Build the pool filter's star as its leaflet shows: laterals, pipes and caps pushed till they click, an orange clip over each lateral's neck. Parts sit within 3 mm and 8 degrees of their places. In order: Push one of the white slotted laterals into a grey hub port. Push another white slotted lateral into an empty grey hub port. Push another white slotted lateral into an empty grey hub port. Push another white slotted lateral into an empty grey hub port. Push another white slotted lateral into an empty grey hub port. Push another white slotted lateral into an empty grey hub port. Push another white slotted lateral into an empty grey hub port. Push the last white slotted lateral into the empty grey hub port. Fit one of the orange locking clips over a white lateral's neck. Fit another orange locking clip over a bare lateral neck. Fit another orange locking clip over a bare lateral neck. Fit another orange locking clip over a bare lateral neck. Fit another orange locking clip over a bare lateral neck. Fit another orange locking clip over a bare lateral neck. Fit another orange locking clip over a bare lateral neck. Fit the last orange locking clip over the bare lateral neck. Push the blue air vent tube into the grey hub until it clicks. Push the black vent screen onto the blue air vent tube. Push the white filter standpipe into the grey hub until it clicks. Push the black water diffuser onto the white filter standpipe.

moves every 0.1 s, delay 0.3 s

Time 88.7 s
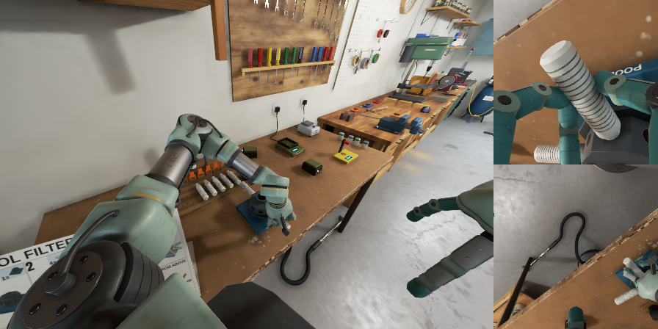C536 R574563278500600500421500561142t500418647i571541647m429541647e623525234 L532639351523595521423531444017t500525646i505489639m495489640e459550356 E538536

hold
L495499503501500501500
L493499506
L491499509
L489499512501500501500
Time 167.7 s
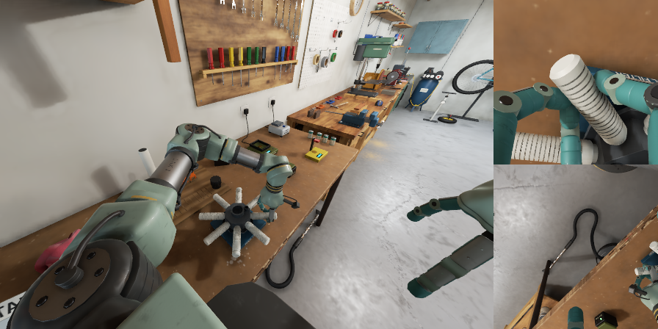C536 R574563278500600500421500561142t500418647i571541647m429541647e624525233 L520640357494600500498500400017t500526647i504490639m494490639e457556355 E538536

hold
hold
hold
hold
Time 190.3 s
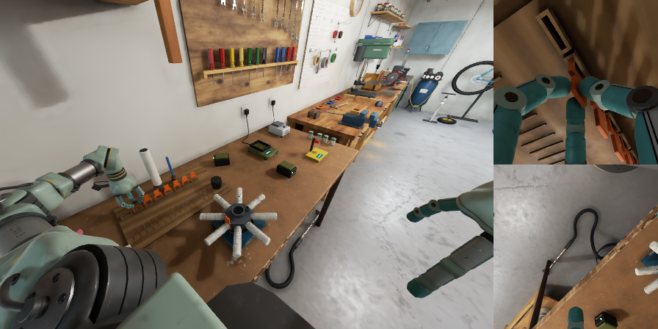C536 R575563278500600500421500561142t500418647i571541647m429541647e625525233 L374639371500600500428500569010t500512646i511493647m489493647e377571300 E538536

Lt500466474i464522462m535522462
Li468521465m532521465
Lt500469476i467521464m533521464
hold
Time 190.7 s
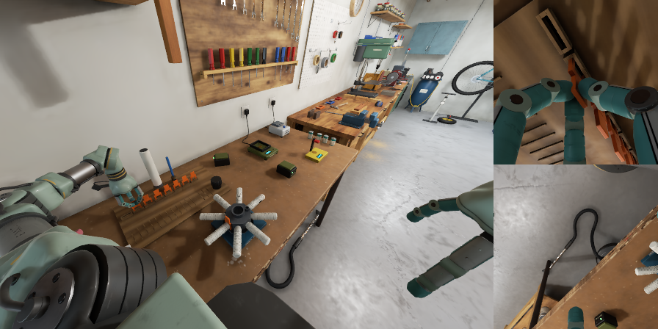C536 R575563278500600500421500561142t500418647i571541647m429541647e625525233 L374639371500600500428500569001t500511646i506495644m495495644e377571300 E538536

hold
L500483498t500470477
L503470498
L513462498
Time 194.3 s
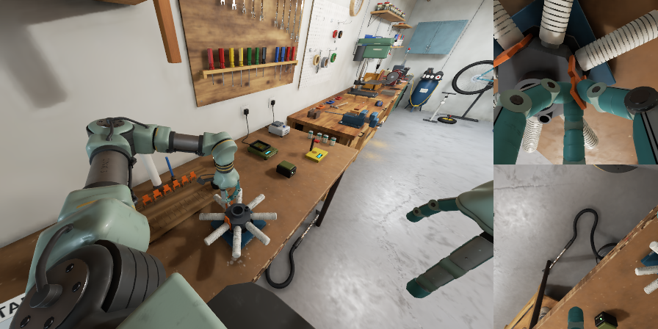C536 R574563278500600500421500561142t500418647i571541647m429541647e624525233 L480623363502600500427502568000t500509645i505495644m495495644e413548343 E538536

L500507498
L500507498
L500506498
L500506499
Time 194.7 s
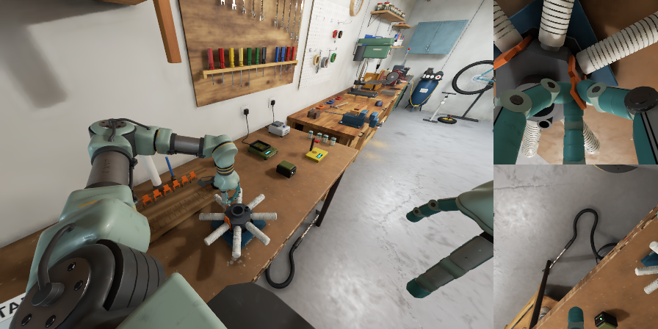C536 R574563278500600500421500561142t500418647i571541647m429541647e624525233 L480626363502600500427502568000t500509645i505495644m495495644e414548343 E538536

L500506499
L500507499
L500507498
L500506498
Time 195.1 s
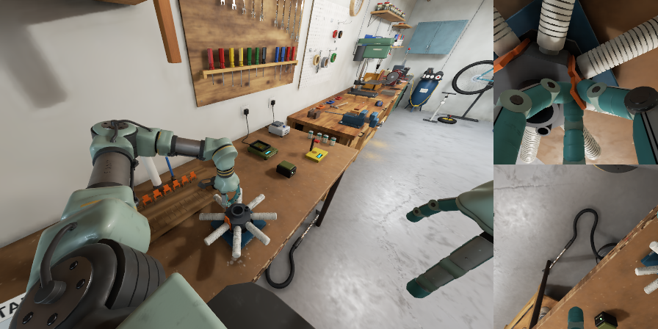C536 R574563278500600500421500561142t500418647i571541647m429541647e624525233 L480628363502600500427502568000t500509645i505495644m495495644e414549344 E538536

L501504498500500500500
hold
hold
L500501499
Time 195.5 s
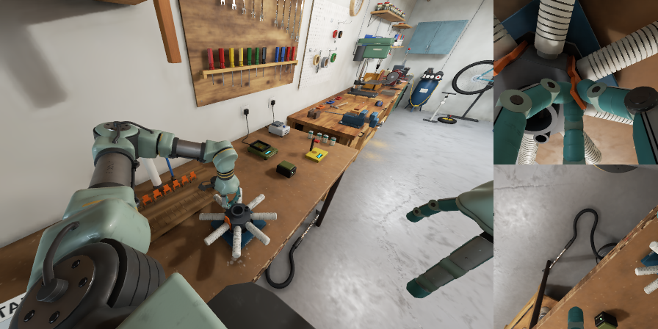C536 R574563278500600500421500561142t500418647i571541647m429541647e624525233 L480631363502600500427502568000t500509645i505495644m495495644e415550344 E538536

hold
hold
hold
hold
hold
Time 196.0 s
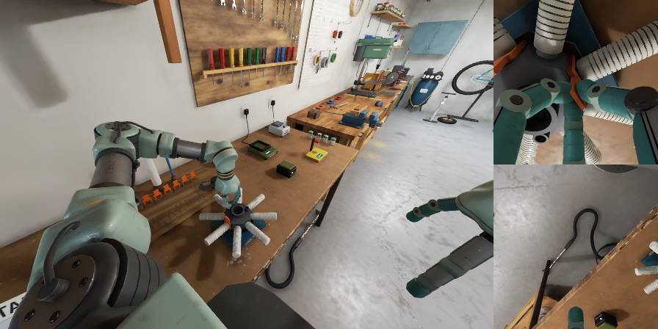C536 R574563278500600500421500561142t500418647i571541647m429541647e624525234 L481631363502600500427502568000t500509645i505495644m495495644e415550344 E538536

L500499499
hold
hold
hold
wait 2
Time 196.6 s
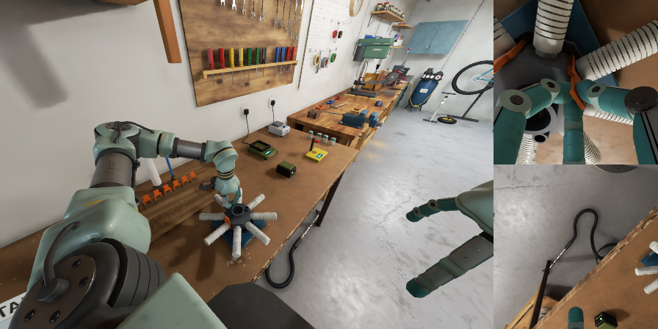C536 R574563278500600500421500561142t500418647i571541647m429541647e624525233 L481631363502600499427502568000t500509645i505495644m496495644e415550344 E538536

Lm532521464
Li468521464m531521464
Lt500471479i470520467m529521467
Lt500485492i485511487m515511487
Lt500501500i503500500m497500500
Lt500502500i505499500m495499500
Lt500503499i506499500m494499500
Lt500502499i505499500m495499500
L500498498i503500501
L499489499i500500501m499500500
L498476499t500504502i505498503m494499503
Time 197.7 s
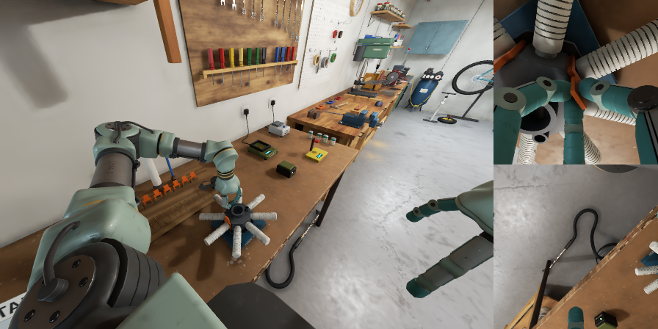C536 R574563278500600500421500561142t500418647i571541647m429541647e624525233 L481631363502600499427502568007t500512645i509493644m492493644e415550344 E538536

L488469510
L474471525501500501500t500504502i505498502m495498503
L459479542501500502500t500503501i503498501m497498501
L448487554502500503500t500503500i502499500
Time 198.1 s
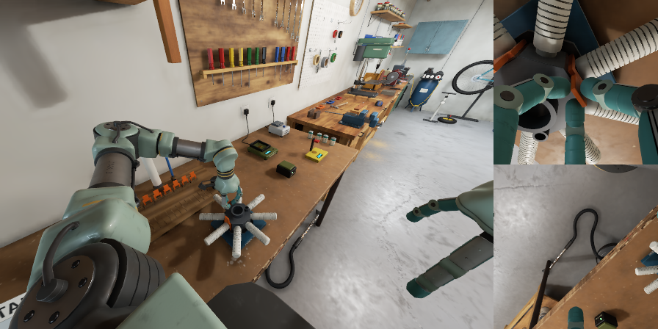C536 R574563278500600500421500561142t500418647i571541647m429541647e624525233 L480629363502600499427502568012t500514645i512493645m488493644e414550344 E538536

L441494561503500503500t500502500
L438499564503501504500
L437502564504501504500e500500500
L437503564504501505500e508497505
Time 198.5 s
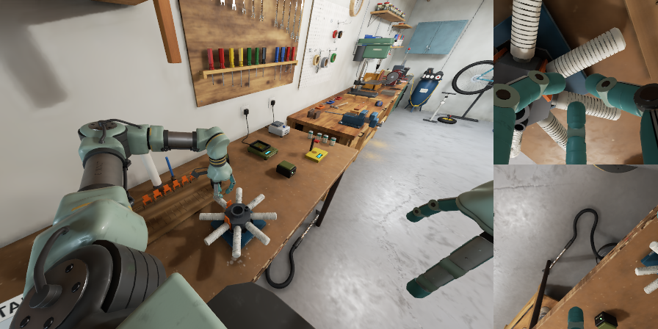C536 R574563278500600500421500561142t500418647i571541647m429541647e624525233 L471622373501600500427500568023t500519647i517491647m483491647e409549341 E538536

L438505564504501504500
L438506564504501504500
L440508562504501504500
L444510558504500504500
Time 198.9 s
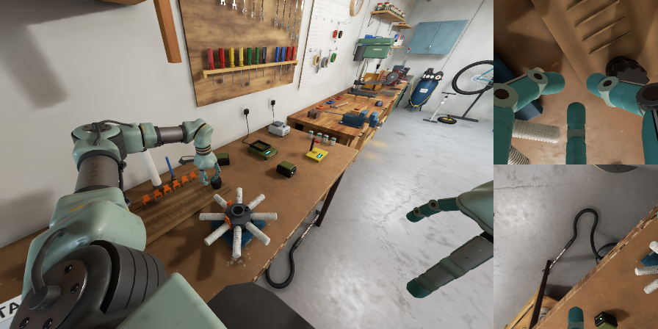C536 R574563278500600500421500561142t500418647i571541647m429541647e624525233 L452623393497600503428496569024t500520646i518490647m482490647e407549339 E538536

L454513547504500504500
L466518535
L478517522
hold
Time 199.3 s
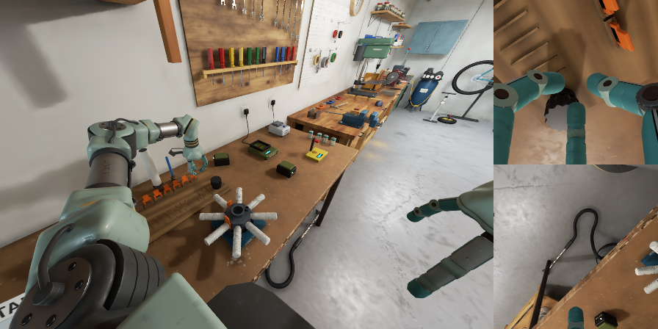C536 R574563278500600500421500561142t500418647i571541647m429541647e624525233 L434625412494600506428491569024t500520646i518490647m482490647e414550343 E538536

hold
hold
hold
hold
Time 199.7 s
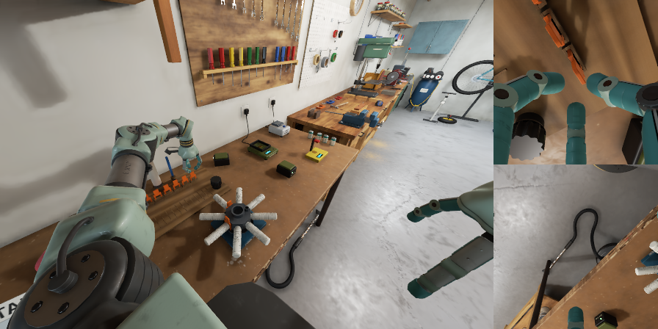C536 R574563278500600500421500561142t500418647i571541647m429541647e624525233 L425630421492599508429489569024t500520646i518490647m482490647e423555348 E538536

hold
hold
hold
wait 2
L500504497
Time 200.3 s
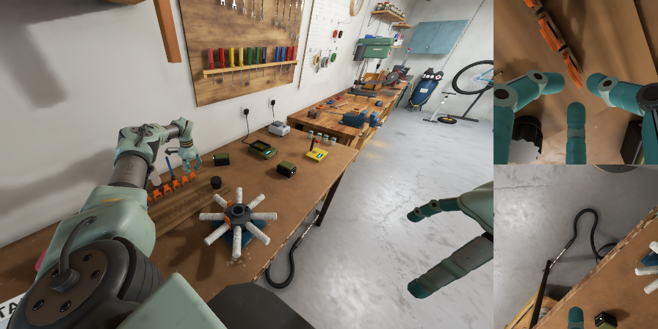C536 R574563278500600500421500561142t500418647i571541647m429541647e624525233 L424631422491599508429488569024t500520646i518490647m482490647e423555348 E538536

L500510496
L500516496
L500517497
L500515498
L500512498
hold
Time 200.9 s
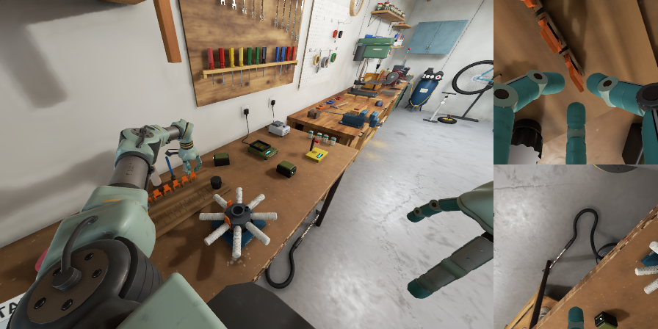C536 R574563278500600500421500561142t500418647i571541647m429541647e624525233 L424634422491599508429488569024t500520646i518490647m482490647e424557348 E538536

hold
hold
Lt500496500i496502500m504502500
Lt500495500i495502500m505502500
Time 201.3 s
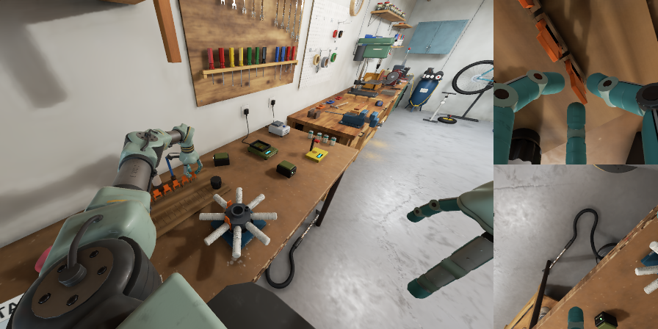C536 R574563278500600500421500561142t500418647i571541647m429541647e624525233 L424638422491599508429488569024t500520646i518490647m482490647e425560348 E538536

Lt500495500m505502500
Lt500495500i495502500m505503500
Lt500495500i495503500m505503500
Lt500495500m505503500
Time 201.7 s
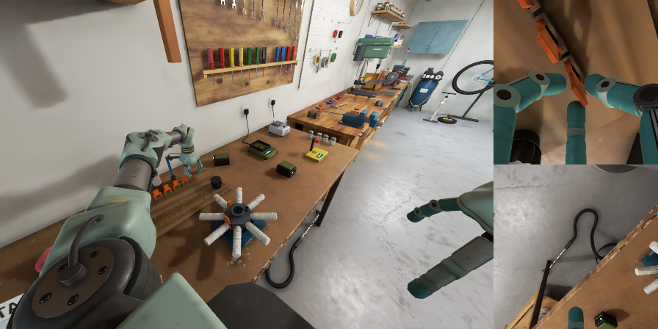C536 R574563278500600500421500561142t500418647i571541647m429541647e624525233 L424639422491599508429488569019t500517647i515491647m485491647e425560349 E538536

Lt500500499m506503500
Lt500487493i484510489m516510489
Lt500475483i470518474m529518473
Lt500466474i464522460m536522458
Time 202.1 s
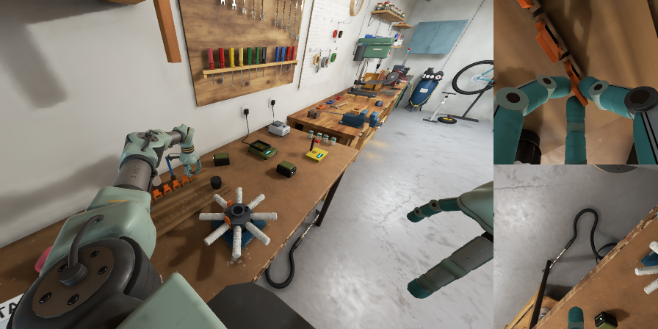C536 R574563278500600500421500561142t500418647i571541647m429541647e624525233 L424639422491599508429488569009t500512647i511493647m490494648e425560349 E538536

Lt500467475i466521463m534521461
Lm533522462
hold
hold
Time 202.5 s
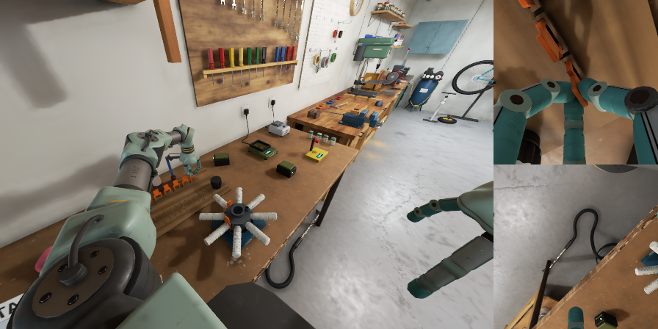C536 R574563278500600500421500561142t500418647i571541647m429541647e624525233 L424639422491599508429488569000t500510645i505495644m496495645e425560349 E538536

L500485498
L501472497
L507462491501501500500
L516461483501503500500
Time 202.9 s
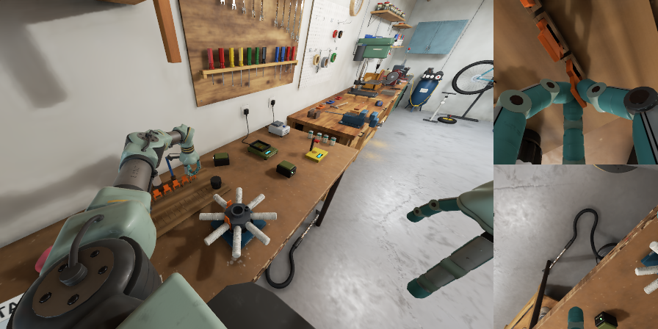C536 R574563278500600500421500561142t500418647i571541647m429541647e624525233 L424639422492599508429488569000t500509645i505495644m496495645e425560349 E538536

L533465469500508500500t500470477
L547470458498515500500
L558474449497520500500
L562476445497524500500
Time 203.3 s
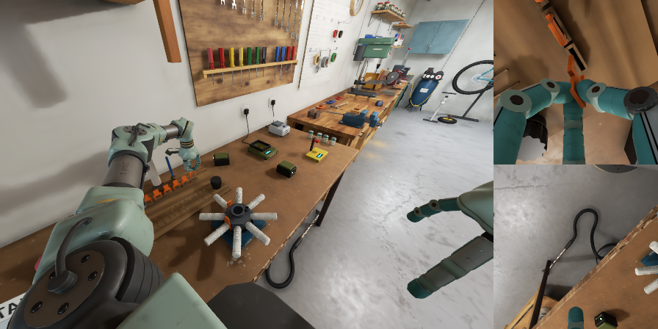C536 R574563278500600500421500561142t500418647i571541647m429541647e624525233 L427629419492599509430488570000t500509645i505495644m496495645e420554347 E538536

L564478443497526499500e490487493
L565480443498526499500
L565481443498526499500
L565483442498526499500
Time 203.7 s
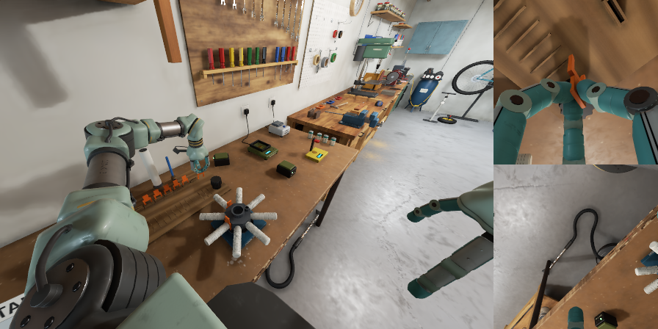C536 R575563278500600500421500561142t500418647i571541647m429541647e624525233 L443622406493599508445490583000t500509645i505495644m496495645e412549342 E538536

L565484442497527499500
L564487442497526498500
L562490445498525498500e527489513
L558495448498523498500e528489513
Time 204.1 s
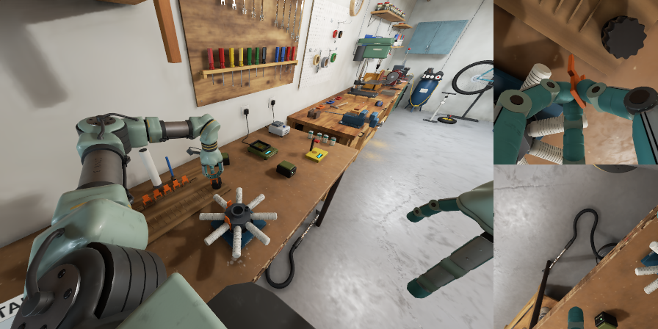C536 R574563278500600500421500561142t500418647i571541647m429541647e624525233 L463617389496600508469491595000t500509645i505495644m496495645e411545341 E538536

L548503457499517499500
L536511467499511499500
L522519479
L511522489
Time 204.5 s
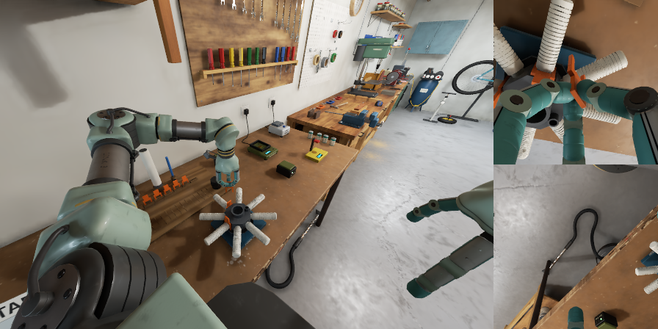C536 R574563278500600500421500561142t500418647i571541647m429541647e624525233 L482614374499600507494493600000t500509645i505495644m496495645e416542344 E538536

L504517494
L501510497
hold
hold
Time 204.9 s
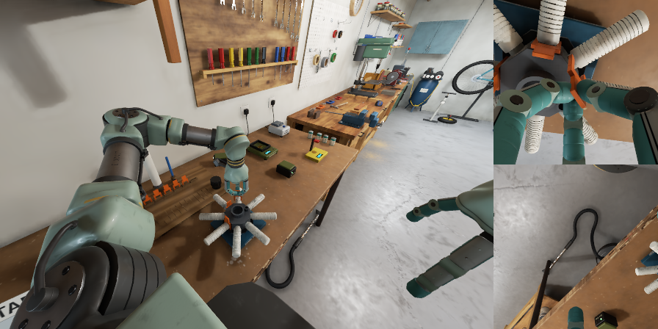C536 R574563278500600500421500561142t500418647i571541647m429541647e624525233 L489620367500600506501494600000t500509645i505495644m496495645e422543347 E538536

hold
hold
hold
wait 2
L499499499
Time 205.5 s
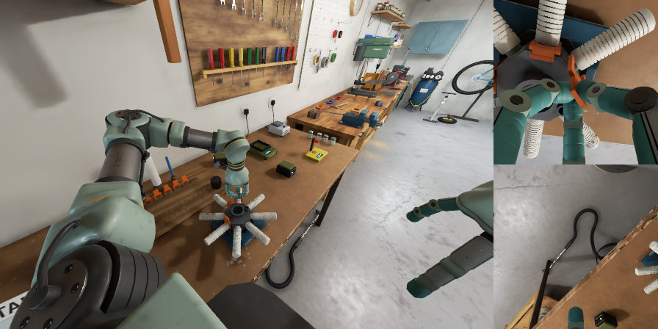C536 R574563278500600500421500561142t500418647i571541647m429541647e624525233 L489622367500600506501494600000t500509645i505495644m496495645e423544347 E538536

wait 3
L500498499
hold
hold
L500499498498499500500
L500501497495497499500
L500503497494495499500
L500505498495496499500
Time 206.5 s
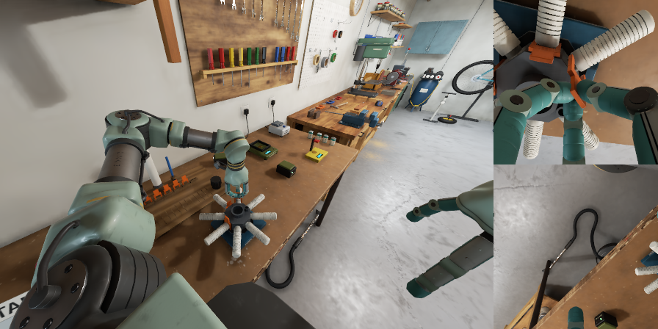C536 R574563278500600500421500561142t500418647i571541647m429541647e624525233 L489622367500600506501494600000t500509645i505495644m496495645e423544347 E538536

L500506498
L500506498
L500506498
L500507498
